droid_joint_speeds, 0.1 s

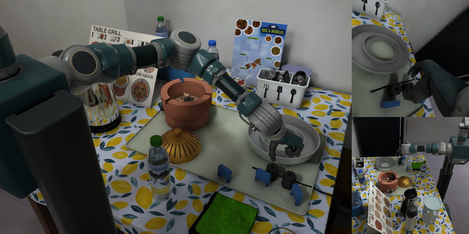R joints -39 79 -119 86 -43 -58 -84, -336 -586 114, 0 1 -100, -51 -86 -1, 46, tips 14 16 124, 24 77 125, 7 77 126, -10 41 65, -21 39 60. Torso joints 809. Base. Camera -560 183 845, 53 -60 -60, -77 -63 -4

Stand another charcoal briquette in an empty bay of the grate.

[-0.07, -0.22, 0.08, -0.36, -0.17, 0.64, 0.94, 0.52, 0.000, 0.000, 0.000, 0.000, 0.000, 0.000, 0.000, 0.000, 0.000, 0.000, 0.000, 0.000, 0.000, 0.000, 0.000, 0.000, 0.000, 0.000, 0.00]
